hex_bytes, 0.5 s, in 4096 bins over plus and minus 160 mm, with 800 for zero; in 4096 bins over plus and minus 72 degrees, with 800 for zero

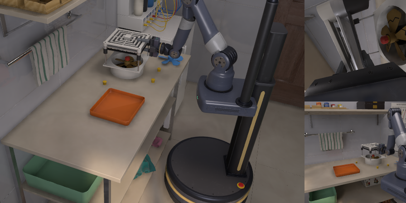R -16 886 1812, -96 -1 27, -1 100 0, 42. Base. Camera 1087, 4 58 81, 100 -7 0

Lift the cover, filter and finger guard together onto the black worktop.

7FE70E80B7FE800806A6F800800800
